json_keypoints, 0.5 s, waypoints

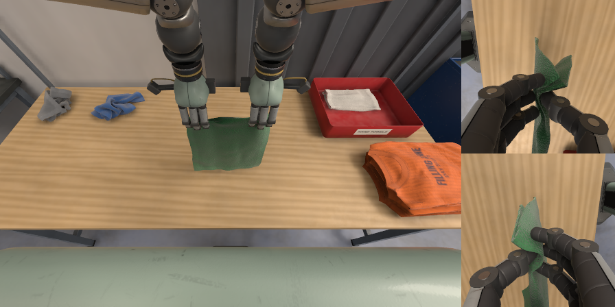R 482 -79 1105, 0 0 -100, -100 0 0, 3, tips 0 -10 145, 23 1 145, 0 11 147, -23 1 146. L 479 88 1103, -1 0 -100, 100 -1 -1, 4, tips 0 12 146, 23 -2 146, 0 -10 147, -23 -4 147. Base. Head 0 57. Camera 125 0 1494, 54 0 -84, 0 -100 0
{"right": {"points": [482.8, -79.5, 1225.0, 493.9, -79.4, 1104.9, 470.8, -79.4, 1105.0], "thumb": [0.0, -9.7, 145.0], "index": [23.0, 1.0, 144.8], "middle": [0.0, 11.2, 146.9], "ring": [-23.0, 1.5, 145.9]}, "left": {"points": [480.6, 88.4, 1223.4, 491.6, 88.4, 1103.3, 467.2, 88.5, 1103.6], "thumb": [0.0, 12.0, 145.6], "index": [23.0, -1.7, 145.8], "middle": [0.0, -10.1, 147.2], "ring": [-23.0, -4.2, 146.6]}, "base": [0.0, 0.0, 0.000], "head": [0.000, 1.000]}

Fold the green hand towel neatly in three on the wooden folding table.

{"right": {"points": [465.6, -78.8, 1194.2, 475.0, -78.6, 1074.1, 455.0, -78.7, 1074.2], "thumb": [0.0, 1.0, 140.3], "index": [23.0, -0.5, 144.1], "middle": [0.0, 4.4, 144.3], "ring": [-23.0, -1.9, 144.0]}, "left": {"points": [463.2, 87.4, 1193.4, 472.0, 87.3, 1073.3, 452.0, 87.5, 1073.5], "thumb": [0.0, -0.5, 140.1], "index": [23.0, 1.4, 144.4], "middle": [0.0, -2.8, 144.8], "ring": [-23.0, 1.2, 144.4]}, "base": [0.1, 0.0, 0.000]}
